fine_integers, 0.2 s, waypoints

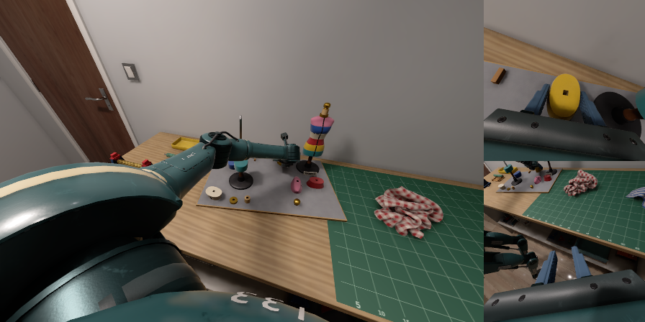R 356 -541 204, 39 66 -64, 86 -50 0, 29. L 716 336 50, 63 42 -65, 55 -83 0, 56. Base. Head 42 37. Camera 95 58 525, 60 53 -60, 66 -75 0
35626,-54072,20399,-21866,-12569,-10163,2903,71558,33586,4979,-25441,-7650,-11698,5598,0,0,0,7269,6477

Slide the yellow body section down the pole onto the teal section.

35600,-54077,20408,-21866,-12571,-10167,2903,69935,33602,9180,-25376,-7736,-11658,5114,-5,12,1,7266,6477
